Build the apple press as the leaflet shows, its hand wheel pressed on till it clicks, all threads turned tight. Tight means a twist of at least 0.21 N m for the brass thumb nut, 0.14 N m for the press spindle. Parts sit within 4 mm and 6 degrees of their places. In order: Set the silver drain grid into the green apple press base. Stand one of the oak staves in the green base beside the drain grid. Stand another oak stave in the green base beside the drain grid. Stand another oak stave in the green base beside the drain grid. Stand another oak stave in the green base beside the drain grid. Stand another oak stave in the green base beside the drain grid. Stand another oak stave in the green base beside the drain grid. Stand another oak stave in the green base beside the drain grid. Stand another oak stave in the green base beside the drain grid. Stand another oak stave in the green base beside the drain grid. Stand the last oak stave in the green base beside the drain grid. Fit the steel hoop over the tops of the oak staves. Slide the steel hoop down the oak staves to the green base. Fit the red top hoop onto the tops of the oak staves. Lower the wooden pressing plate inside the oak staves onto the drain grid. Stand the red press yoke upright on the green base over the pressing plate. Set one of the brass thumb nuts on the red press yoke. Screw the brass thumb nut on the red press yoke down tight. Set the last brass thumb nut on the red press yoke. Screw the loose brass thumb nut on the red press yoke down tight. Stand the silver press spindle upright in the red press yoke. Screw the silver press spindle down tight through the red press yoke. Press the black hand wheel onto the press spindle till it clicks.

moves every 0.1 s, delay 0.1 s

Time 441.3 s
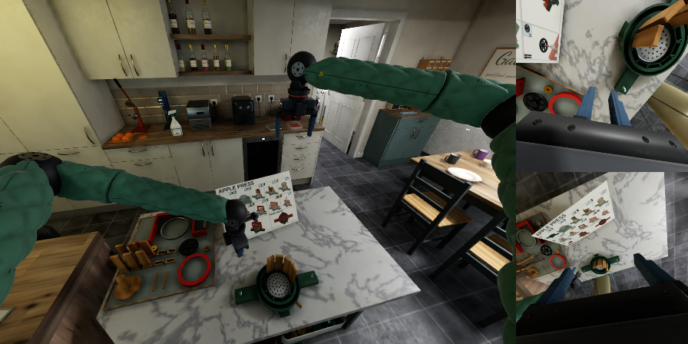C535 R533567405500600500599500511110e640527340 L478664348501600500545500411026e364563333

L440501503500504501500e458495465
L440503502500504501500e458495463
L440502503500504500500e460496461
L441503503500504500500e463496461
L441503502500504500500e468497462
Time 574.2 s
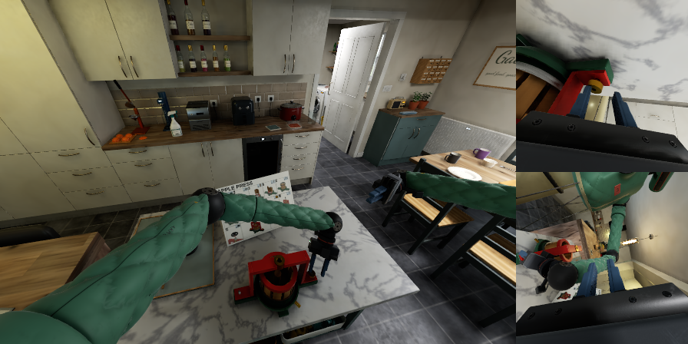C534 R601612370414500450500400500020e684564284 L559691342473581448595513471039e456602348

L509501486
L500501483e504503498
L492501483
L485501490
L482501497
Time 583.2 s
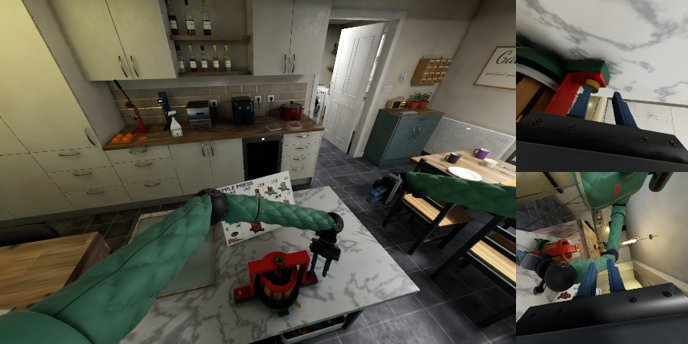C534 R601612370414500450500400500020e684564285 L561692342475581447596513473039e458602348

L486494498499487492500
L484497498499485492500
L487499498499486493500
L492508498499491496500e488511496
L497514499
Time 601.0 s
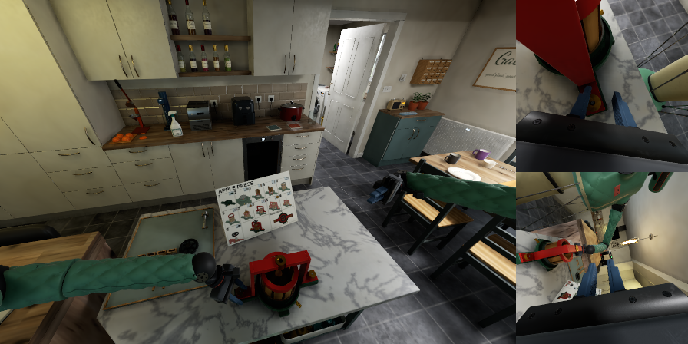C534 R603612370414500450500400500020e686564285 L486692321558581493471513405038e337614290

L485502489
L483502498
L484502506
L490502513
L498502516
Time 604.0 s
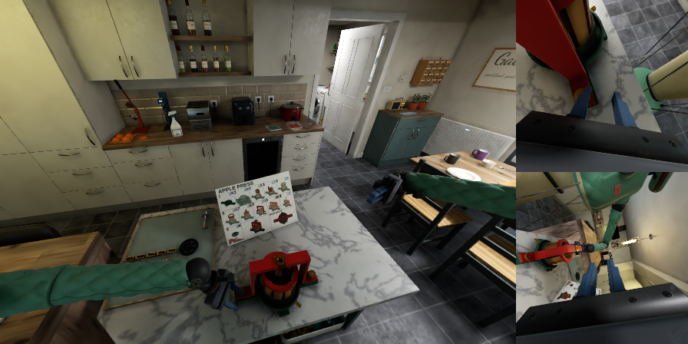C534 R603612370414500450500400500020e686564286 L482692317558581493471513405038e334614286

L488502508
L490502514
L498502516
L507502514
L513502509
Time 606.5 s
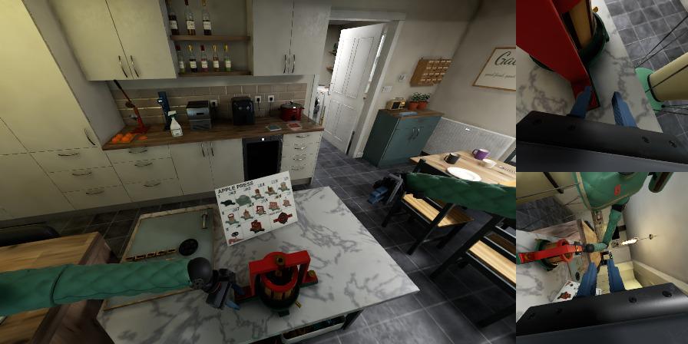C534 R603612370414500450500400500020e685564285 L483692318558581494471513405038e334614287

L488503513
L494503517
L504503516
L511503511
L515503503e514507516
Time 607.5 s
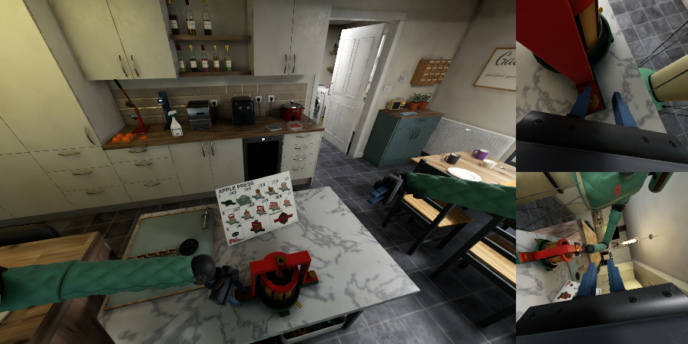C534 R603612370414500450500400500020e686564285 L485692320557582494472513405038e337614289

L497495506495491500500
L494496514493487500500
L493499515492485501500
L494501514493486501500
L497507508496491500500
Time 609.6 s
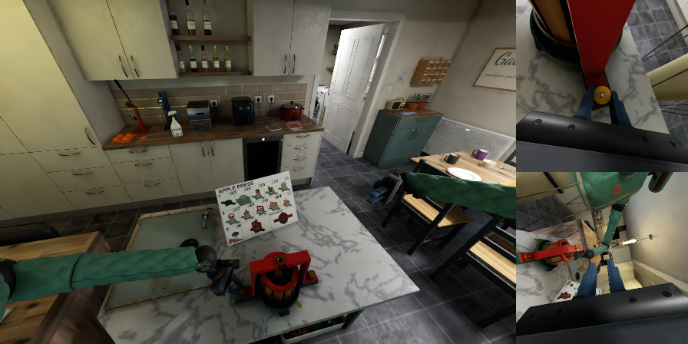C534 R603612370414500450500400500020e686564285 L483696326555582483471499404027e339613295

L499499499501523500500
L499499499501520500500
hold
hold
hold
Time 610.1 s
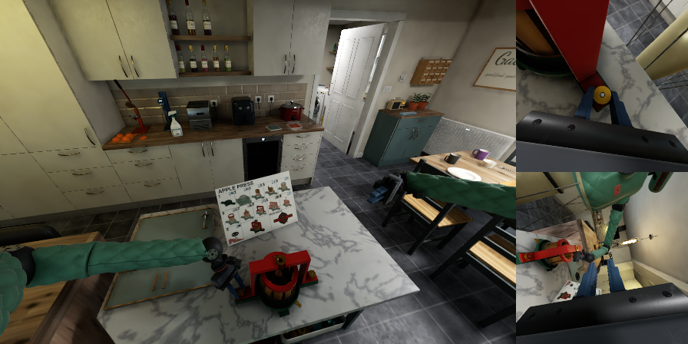C534 R603612370414500450500400500020e686564285 L483696326548582468445499416028e344612301

L500499499500503499510
hold
hold
hold
L499497498
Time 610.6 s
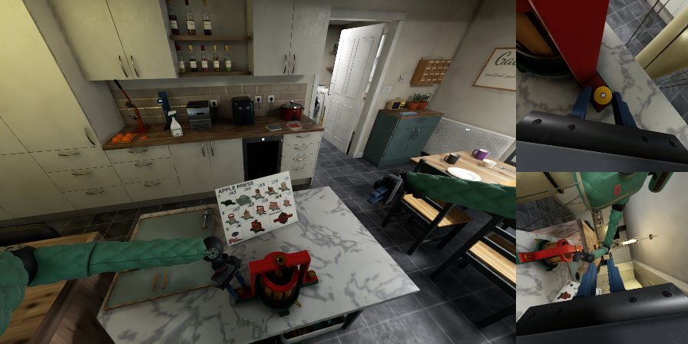C534 R603612370414500450500400500020e686564285 L483696326548582467443500418038e344612302

L499484498
L498468499e497485506
L498453501500499501500e495477508
L496444505500498502500e493473508
L491444513498495503500e493472507
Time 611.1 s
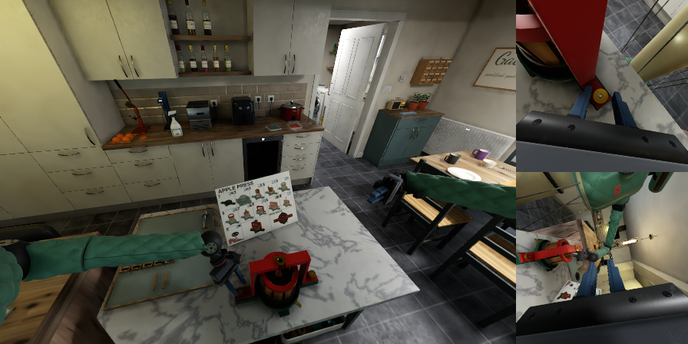C534 R603612370414500450500400500020e686564285 L483685326547582467443500418038e342606303

L486449523496491504500e493472506
L481459533495487506500e495474506
L477472539494485508500e498479507
L474484544493483509500e500484507
L474491545493483509500e502487508
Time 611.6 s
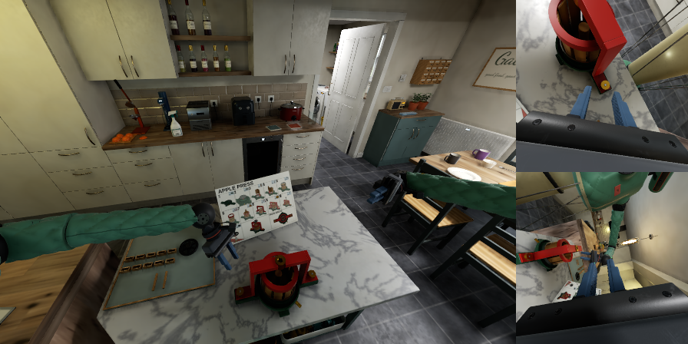C534 R603612370414500450500400500020e686564285 L475662339545584470459489409038e337592304

L473495545494483509500e505490509
L473496545494483510500e506489511
L473496544494483510500e508489513
L474495543494483509500e510491514
L474496544494483509500e511492515
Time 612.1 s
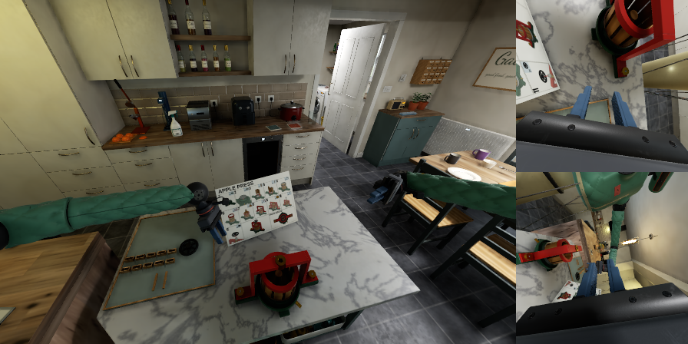C534 R603612370414500450500400500020e686564285 L462659362540588472491474404038e338585307

L473496544493483509500e512491516
L473496544494483509500
L474495544494483510500
L474495543494483510500
L474495543494483509500e520495521
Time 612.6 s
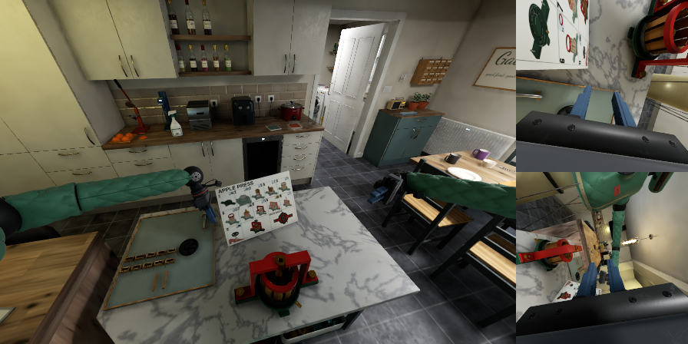C534 R603612370414500450500400500020e686564284 L449658386534590473525463410038e342580313

L473495543494483509500e522492523
L473495543494483509500e524493524
L474496542494483509500e526496524
L473495544494483510500e530497526
L474496543494483510500e533497527
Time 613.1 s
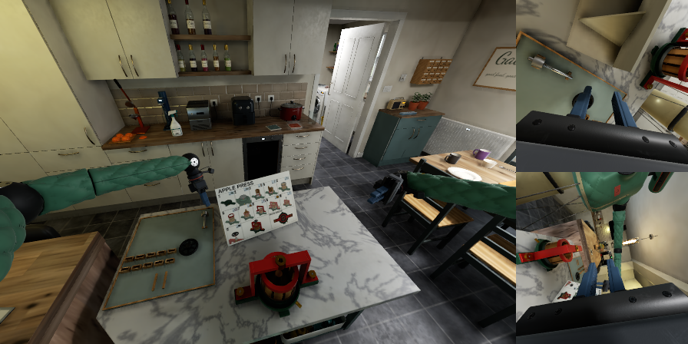C534 R603612369414500450500400500020e686564284 L435656408528592471556460427038e350575321

L476498540494483510500e536499528
L477502536494482510500e536501526
L480506531495483509500e536505524
L483511525496483509500e535508522
L487515520496483510500
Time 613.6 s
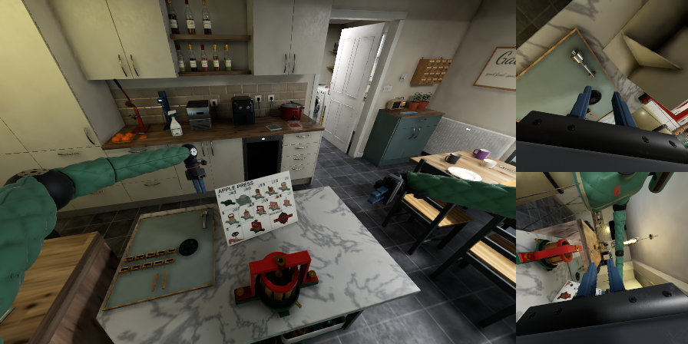C535 R603612369414500450500400500020e686564283 L423656428522592468581464453038e362574331

L490521514497483510500
L493525509497483510500
L495529504498482510500
L497532501498482510500
L497534499498482510500e528519511
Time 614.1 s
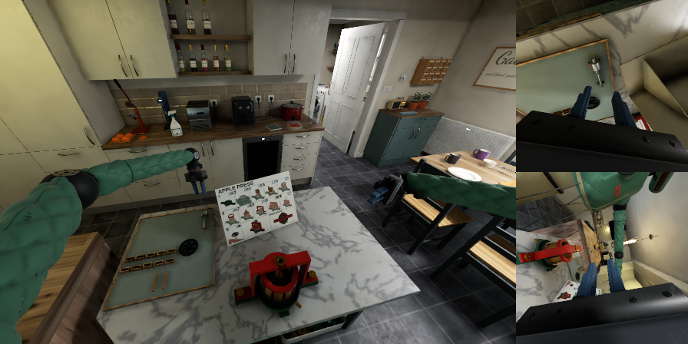C535 R603612369414500450500400500020e686564283 L419668436516593467596478483038e372579337

L498534499498482510500e531519513
L498534498498482510500
L499533498498484509500
L498530498498486508500
L499523498499489506500
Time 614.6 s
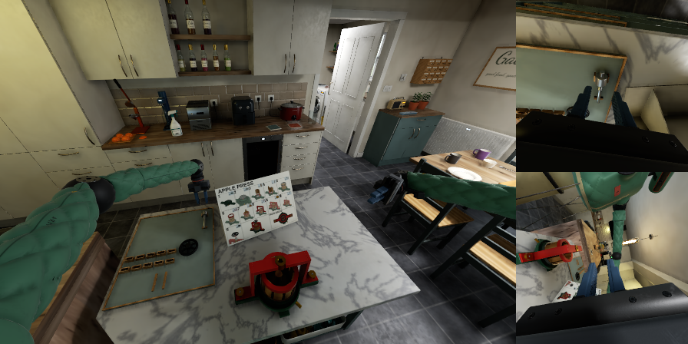C535 R603612369414500450500400500020e686564283 L418686436510594467599495515038e380586339

L499513498
hold
hold
L499498498500500500500
hold
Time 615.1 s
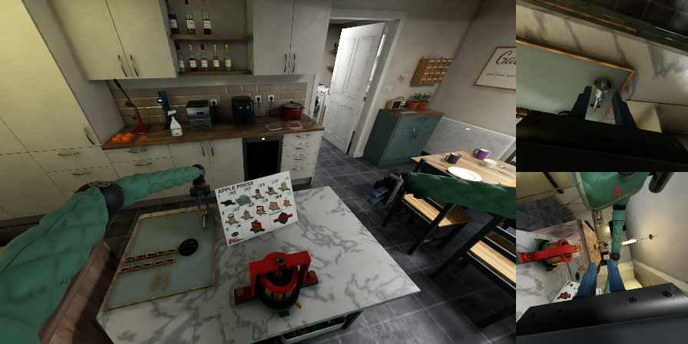C535 R603612369414500450500400500020e686563283 L418693436508594467597500524038e383590340

L500500499500500500488
L500508499
L500517498500501500500
L500521497500502500500e531520507
L500519498e531518506
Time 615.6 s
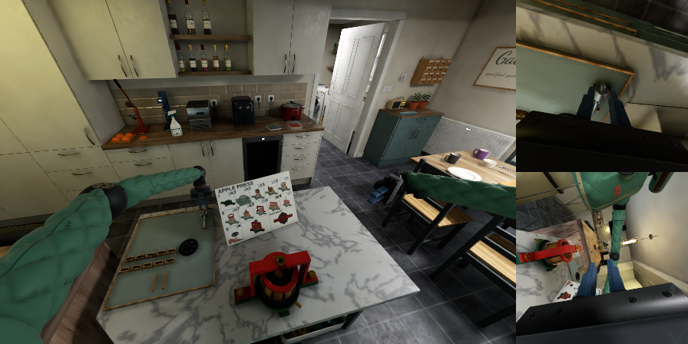C535 R603612369414500450500400500020e686564283 L418697436508594467597500524026e385593340

L499510499
L499503498
hold
hold
L499499498500500500474
hold
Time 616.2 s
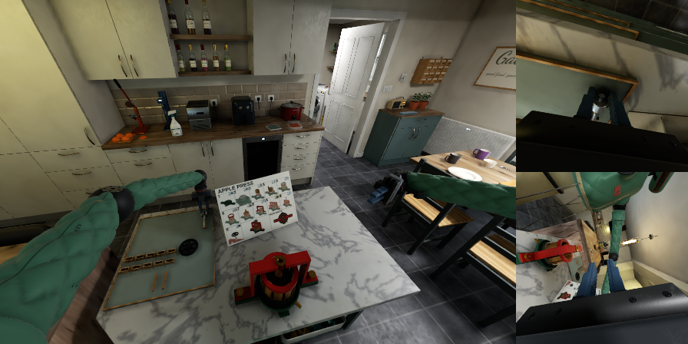C535 R603612369414500450500400500020e686564283 L418702436508594467597500523026e389595341

hold
hold
hold
hold
L499490498
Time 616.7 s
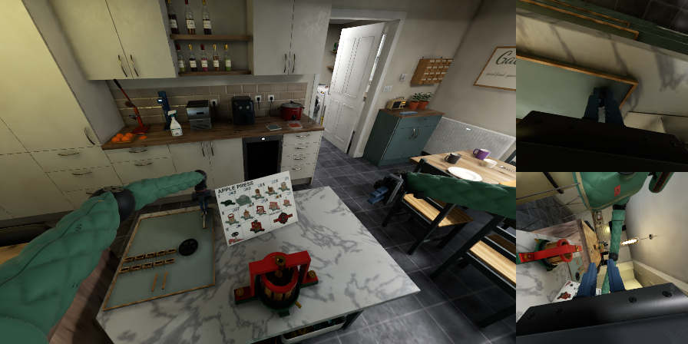C535 R603612369414500450500400500020e686564283 L418702436508594466597500523011e389596341

L499475498
L499461498500503498500
L500452498500508494500e497482504
L500451498499512491500e500483504
L500452499499514489500e503487505
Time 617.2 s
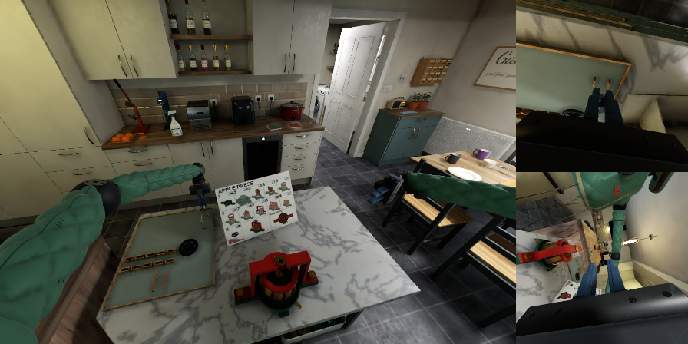C535 R603612369414500450500400500020e686564283 L418687436510594466599495516011e382588339

L502457498499515488500e506492506
L501457498499516487500e507492506
L500457497499516487500
L500456497499516487500
L501457497499516488500
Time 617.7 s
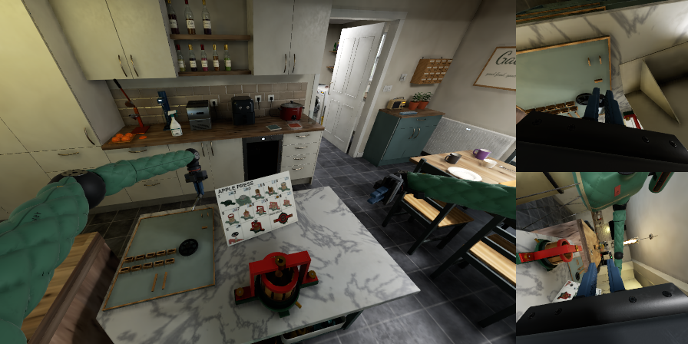C535 R603612369414500450500400500020e686564283 L419665435520590461596474488011e375579338

L500457497498516488500e515492508
L502458495499516488500e514491510
L506459493499516487500e512493506
L511464486500516487500e507497505
L516468480500515486500e503499503
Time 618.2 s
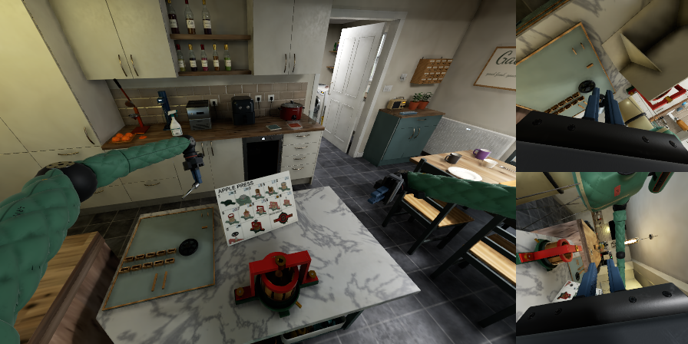C535 R603612369414500450500400500020e686563283 L421644433527584454581454463011e372572338

L521473474500514486500
L527477469500514486500
L532480465501515486500
L534482463501514485500e496507496
L534482463502514485500
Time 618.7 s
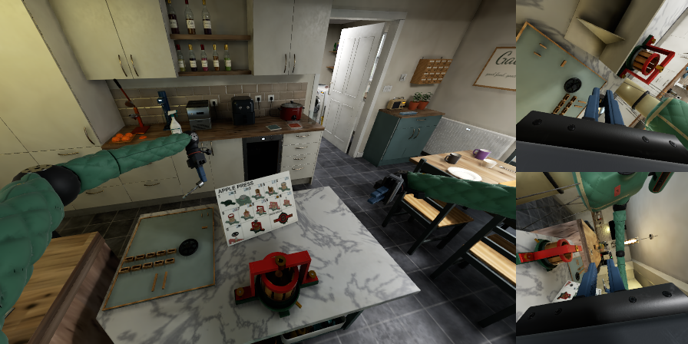C535 R603612369414500450500400500020e686564283 L435633419534578447555439444011e365572333

L535482462502513484500
L535482462502513484500
L535483462502513484500e500513497
L534482463503512484500e502510500
L534482463503512484500e503512500
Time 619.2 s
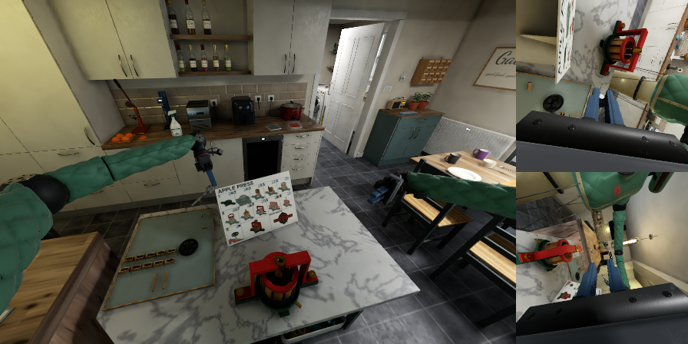C535 R603612369414500450500400500020e686564283 L453624401541571442522431431011e358576328

L534482462503512484500e504515500
L535482462504511483500e505516501
L535482462504511483500e505517500
L535482462504511483500e508518502
L535482462504511483500e509516503
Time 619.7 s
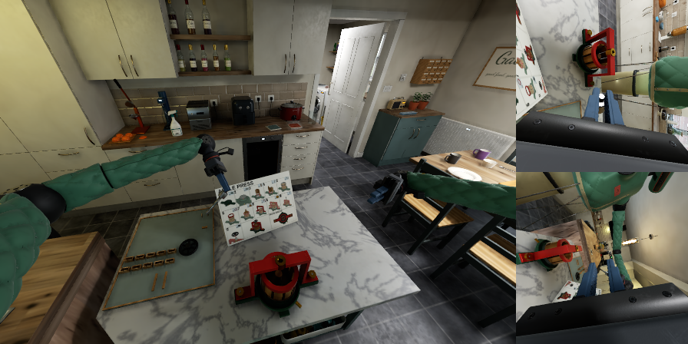C534 R603612369414500450500400500020e686564284 L471616383548562438487435425011e356581325

L534482463505510483500
L533482463505509483500
L534482463505509483500
L534482463505509482500e514519505
L534482463506509482500
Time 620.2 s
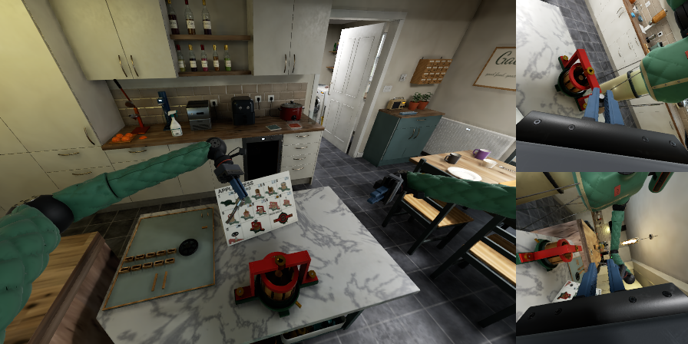C534 R603612369414500450500400500020e686564284 L489607365554553435457451424011e358590324

L533481463506508483500
L534482463506508483500
L533482464506507482500e520521506
L533482463507507482500e521521506
L532490464507506483500e522525504
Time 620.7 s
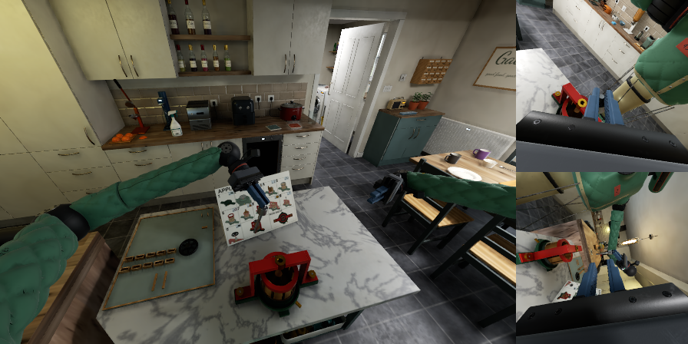C534 R602612370414500450500400500020e686564284 L507598346560543432435477428011e364599326

L532504464506506483500e524533501
L526523471505505486500e520538495
L514541482503503491500e514536490
L504546493e508529489
L500542497500500499500e505522490
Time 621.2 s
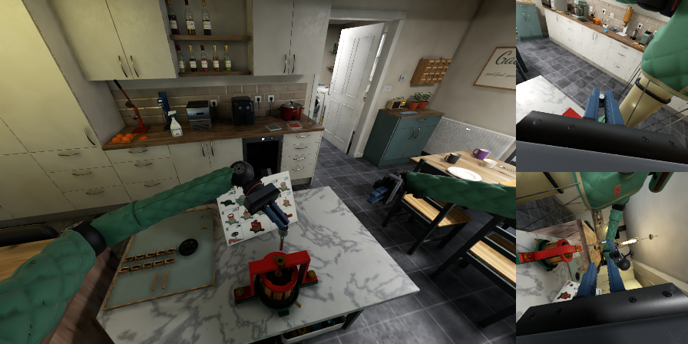C534 R602612370414500450500400500020e685564284 L520609333563535431426499433011e371615324

L499528498
L498512498
L499502499
hold
hold
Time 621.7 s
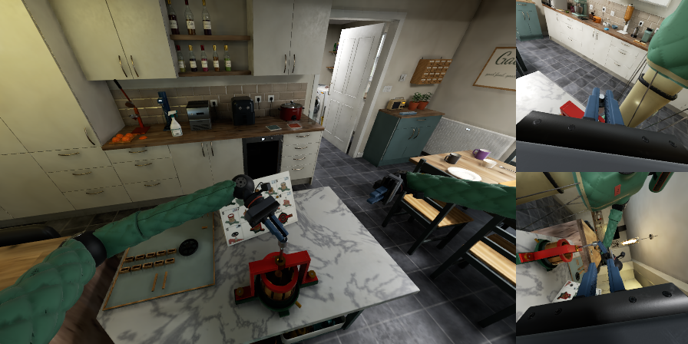C534 R602612370414500450500400500020e685564284 L520619333563535431426500432011e371621320

hold
hold
L497497499
hold
hold
hold
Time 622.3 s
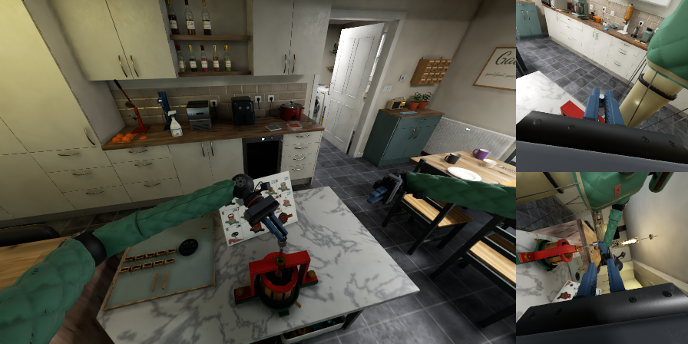C534 R602612370414500450500400500020e685564284 L520619333563535431426500432011e371621320

L500504498
L500511498
L500514498
L499514499501500500500
L499516499e504506499
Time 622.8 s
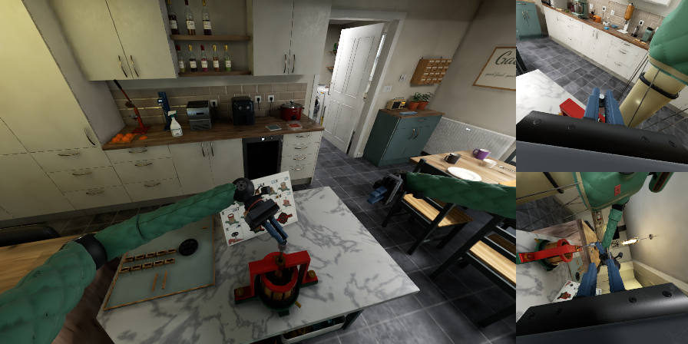C534 R602612370414500450500400500020e685564284 L520623333563535431426500432011e371623319

L499521498e504508498
L499525498e505511496
L498526498e506512496
L498521499e506509497
L499516499e506508498
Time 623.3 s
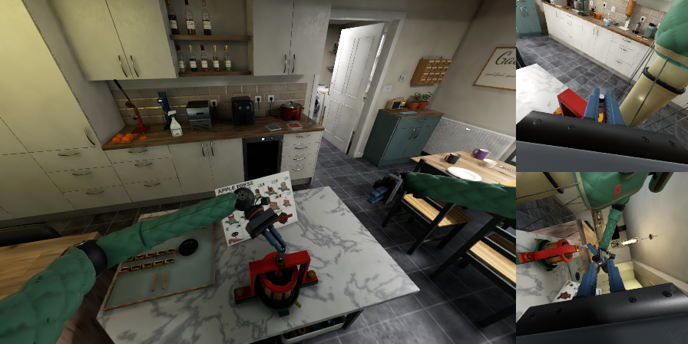C534 R602612370414500450500400500020e685564284 L520635333563536431426500433011e372627316

L499507499e506504501
L499502498e505502502
hold
hold
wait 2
L500500498500500500531
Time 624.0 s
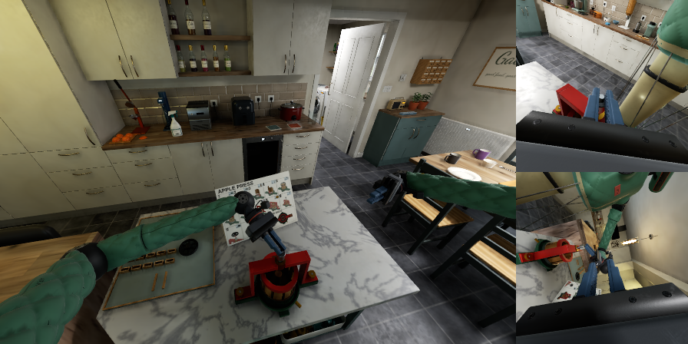C534 R602612370414500450500400500020e685564284 L520639333563536431426500432011e372629315

hold
hold
hold
L498498499501500500500
L498496499503500502500
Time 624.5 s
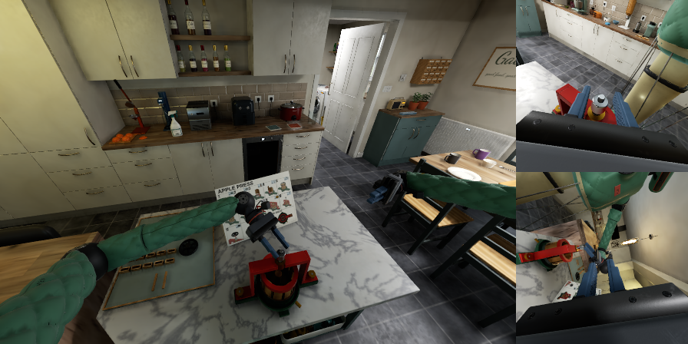C534 R602612370414500450500400500020e685564285 L520639333563536431426500433042e372629315

L499495499505500505500
L500497498509500508500
L500500498513500511500
L499502498515500513500
L499502498515500514500e506468523
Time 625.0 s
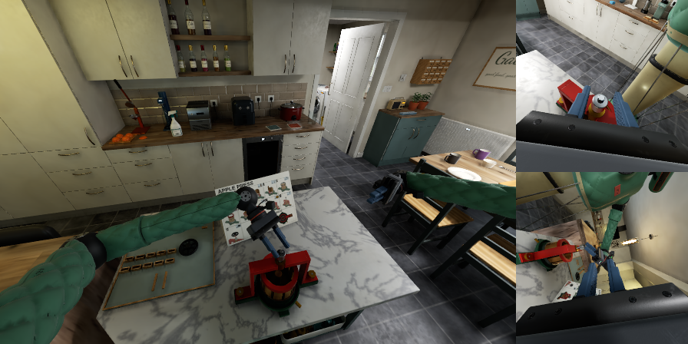C534 R602612370414500450500400500020e685564284 L520639333557553438426500432042e372622320

L499502499515500514500
L499501499516500513500
L498501499515500513500
L498501499515500514500
L498500500515500514500
